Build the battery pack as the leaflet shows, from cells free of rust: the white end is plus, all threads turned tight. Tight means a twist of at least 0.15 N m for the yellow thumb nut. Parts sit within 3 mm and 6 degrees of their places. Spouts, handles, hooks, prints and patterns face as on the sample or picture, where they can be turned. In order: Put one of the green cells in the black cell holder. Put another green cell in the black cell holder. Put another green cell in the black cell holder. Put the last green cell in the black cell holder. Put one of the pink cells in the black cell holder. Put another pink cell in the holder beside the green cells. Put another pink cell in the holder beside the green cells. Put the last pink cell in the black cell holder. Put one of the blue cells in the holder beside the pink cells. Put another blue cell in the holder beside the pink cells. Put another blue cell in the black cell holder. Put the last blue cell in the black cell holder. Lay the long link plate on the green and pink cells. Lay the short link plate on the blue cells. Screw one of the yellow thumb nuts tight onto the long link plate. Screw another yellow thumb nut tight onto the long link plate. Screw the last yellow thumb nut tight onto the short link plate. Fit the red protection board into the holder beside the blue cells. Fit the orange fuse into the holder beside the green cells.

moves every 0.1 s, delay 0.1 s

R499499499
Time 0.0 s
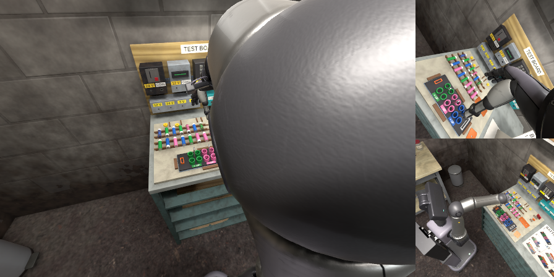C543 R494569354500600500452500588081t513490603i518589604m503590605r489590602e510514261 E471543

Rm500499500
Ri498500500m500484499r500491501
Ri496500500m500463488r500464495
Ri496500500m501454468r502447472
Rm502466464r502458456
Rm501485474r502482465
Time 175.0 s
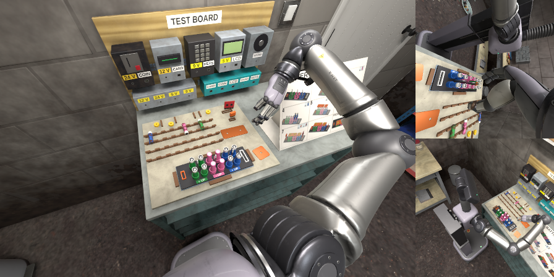C552 R537584338463592508470497405055t513506605i520574606m505573605r492534555e584563296 E475552

R489500532500486490500t500499500i500499500m500501500r500500501e445437522
R488509536500484489500e424438525
R487519539501482487500e409451528
R486529538502480485500e409475530
R487536534503478485500e419499529
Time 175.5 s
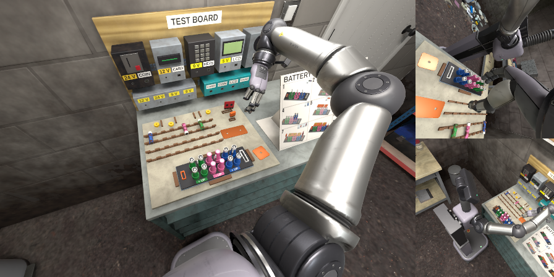C552 R533586350473596500488496401054t512506605i520573606m505573605r492534555e564544304 E475552

R489543527503477485500e439516526
R492547519503476485500e459523521
R494548512504477486500e474519514
R495549506504480488500e483516510
R497554502503486492500
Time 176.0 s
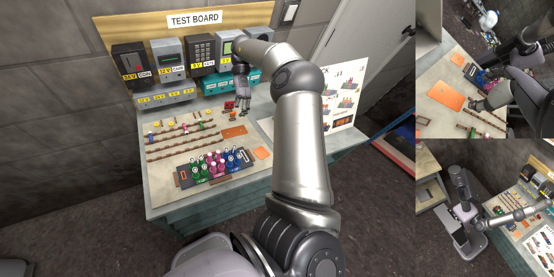C552 R530602360493600498517499401055t512506605i520573606m505574605r492534556e541547313 E475552

R498557500
R499555499
R500545499
R500529498
hold
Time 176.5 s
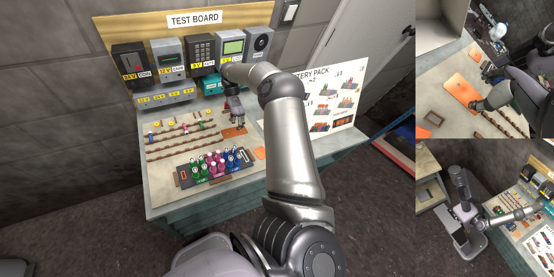C552 R530624361500600500529500404055t512506605i520573606m505574605r492534556e538556317 E475552

hold
hold
hold
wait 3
R500498498
hold
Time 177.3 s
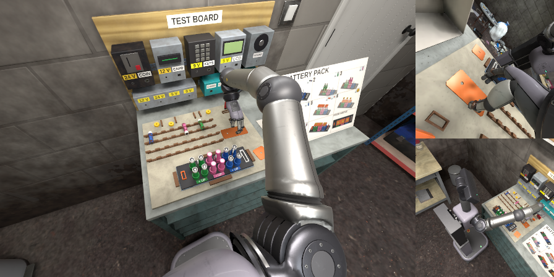C552 R530626361500600500529500404055t512506605i520573606m505574605r492534556e538556317 E475552

hold
hold
R500511498
R500522498e504514504
R500525497
R500519498
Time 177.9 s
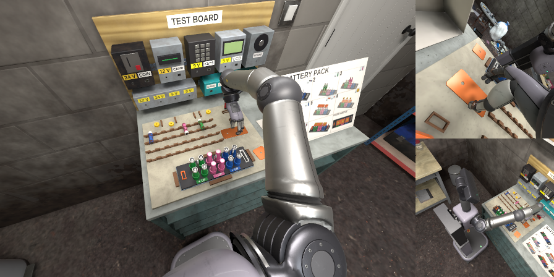C552 R530630361500600500529500404055t512506605i520573606m505574605r492534556e539559318 E475552

hold
hold
hold
Rt500503500i500497500m500496500
Rt500511500i500489500m500488500
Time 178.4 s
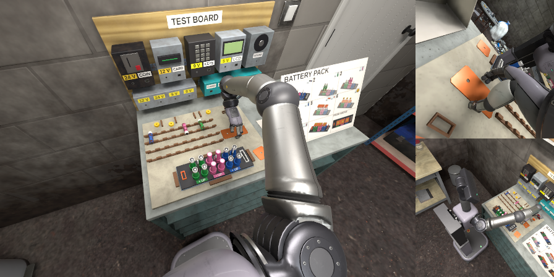C552 R530634361500600500529500404055t512506605i520573606m505573605r492534556e539560318 E475552

Rt500511500i500489500m500488500
Rt500500499i500502500m500501500
Rt501508499i500497499m500497499r500500499
Rt501510499i500496499m500495499r500500497
Rt501511499
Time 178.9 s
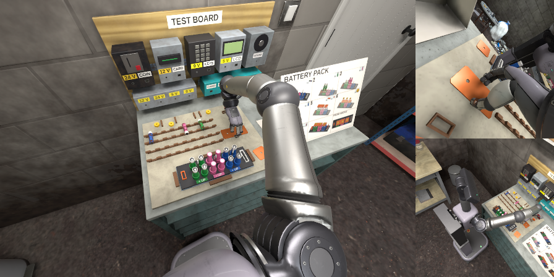C552 R530633361500600500529500404040t512513604i520564605m505566605r492534554e539560318 E475552

R500501499t501511499i500496500m500494499r500500498
Rt501513498i499495499m500493498r500500498
Rt501514497r500500498
hold
Rt501516497i499493499m500492498r500500498
Rt501518497m500491498r500500498
R500499499
R500497499r500501498
R500495499
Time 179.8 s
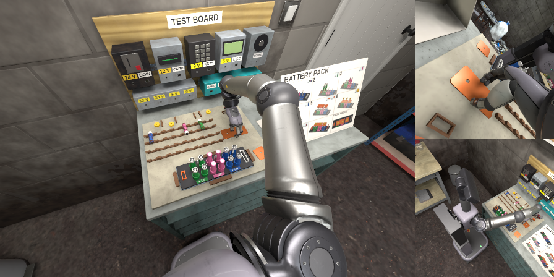C552 R530633361500600500529500404039t512513604i520564605m505566605r492534549e539560318 E475552

R500491499
R499478499
R499467499r500501499
R499469499
R499478498
